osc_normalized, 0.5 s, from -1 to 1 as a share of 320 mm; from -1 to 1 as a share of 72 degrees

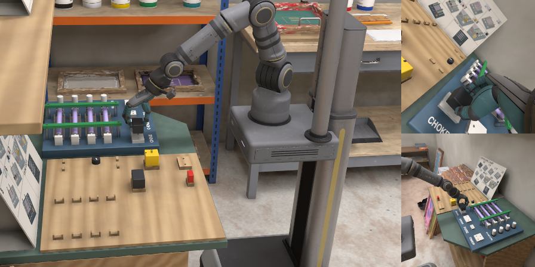R 523 95 88, 0 0 -100, 100 0 0, 28, tips 13 17 105, 18 58 106, 3 59 106. Base. Camera 682 1840 969, -18 -87 -46, -98 18 5

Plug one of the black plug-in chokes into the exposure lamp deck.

[0.000, 0.000, 0.000, 0.000, 0.000, 0.000, 0.67, 0.000, -0.009, 0.003, 0.002, 0.004, 0.000, -0.001, 0.003, 0.000, 0.000, 0.000, 0.000]
